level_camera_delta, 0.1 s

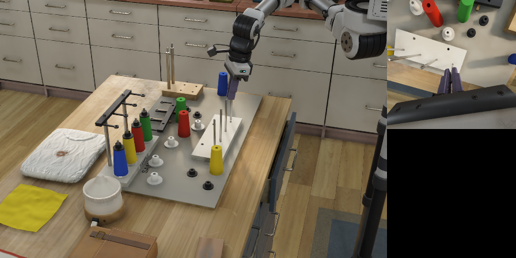R 109 771 1462, -17 99 -3, -20 0 98, 5. Base. Camera 897, -1 52 85, 100 1 0

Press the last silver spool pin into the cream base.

R500505500500500500495 B500500500
